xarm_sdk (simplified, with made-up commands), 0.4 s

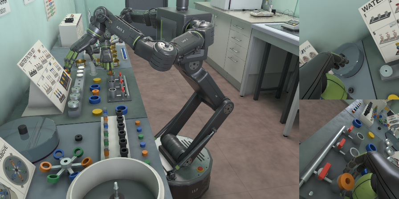R 350 -252 845, -3 3 -100, 27 96 2, 30, tips 14 22 124, 26 68 126, 1 66 125, -10 43 55, -22 42 50. L 578 120 1045, 0 0 -100, -100 0 0, 96, tips 15 12 123, 21 -106 124, 4 -106 125, -13 -107 122, -28 -104 102. Base. Camera 749 1128 1409, -38 -79 -47, -90 43 1
right.set_servo_cartesian([350.0, -252.0, 845.3, 179.1, -2.3, 164.4])
right.set_gripper_position(268)
right.move_thumb(14.3, 21.9, 123.9)
right.move_index(25.7, 68.0, 125.6)
right.move_middle(1.0, 66.4, 124.7)
right.move_ring(-10.1, 42.8, 55.4)
right.move_little(-22.1, 41.7, 50.4)
left.set_servo_cartesian([578.1, 119.6, 1045.2, 179.9, 0.1, -90.0])
left.set_gripper_position(850)
left.move_thumb(15.0, 12.0, 123.1)
left.move_index(21.1, -105.6, 124.2)
left.move_middle(4.0, -106.2, 125.3)
left.move_ring(-12.6, -106.9, 121.5)
left.move_little(-28.1, -104.4, 102.2)
base.move(0.0, 0.0, 0.0)

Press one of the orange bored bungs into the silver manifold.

right.set_servo_cartesian([350.2, -253.5, 857.9, 178.7, -0.6, 164.4])
right.set_gripper_position(422)
right.move_thumb(15.2, 15.5, 123.9)
right.move_index(24.1, 77.3, 125.5)
right.move_middle(3.7, 76.8, 125.2)
right.move_ring(-10.1, 41.1, 61.2)
right.move_little(-21.6, 40.1, 55.2)
left.set_servo_cartesian([578.2, 119.3, 1045.1, 179.8, 0.1, -90.0])
base.move(-0.1, 0.0, 0.0)
